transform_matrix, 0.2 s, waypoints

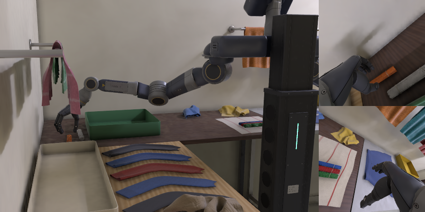R 346 -343 174, 0 0 -100, 95 -32 0, 96, tips 15 -12 123, 21 106 124, 4 106 125, -13 107 122, -28 104 102. L 347 810 58, -1 -1 -100, -5 -100 1, 42, tips 15 -19 125, 21 -75 126, 4 -75 126, -13 -76 122, -27 -77 109. Base. Camera -1259 812 468, 95 -25 -19, -26 -97 0
right matrix: 0.325 0.946 0.001 0.346 0.946 -0.325 0.002 -0.343 0.002 0.001 -1.000 0.174; gripper: 0.096; thumb: 0.015 -0.012 0.123; index: 0.021 0.106 0.124; middle: 0.004 0.106 0.125; ring: -0.013 0.107 0.122; little: -0.028 0.104 0.102
left matrix: 0.999 -0.053 -0.010 0.347 -0.053 -0.999 -0.006 0.810 -0.010 0.006 -1.000 0.058; gripper: 0.042; thumb: 0.015 -0.019 0.125; index: 0.021 -0.075 0.126; middle: 0.004 -0.075 0.126; ring: -0.013 -0.076 0.122; little: -0.027 -0.077 0.109
base: 0.000 0.000 0.000

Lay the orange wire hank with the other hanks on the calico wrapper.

right matrix: 0.319 0.948 0.002 0.346 0.948 -0.319 0.002 -0.344 0.002 0.001 -1.000 0.173
left matrix: 0.998 -0.057 -0.010 0.346 -0.057 -0.998 -0.006 0.811 -0.009 0.006 -1.000 0.054; little: -0.027 -0.078 0.109
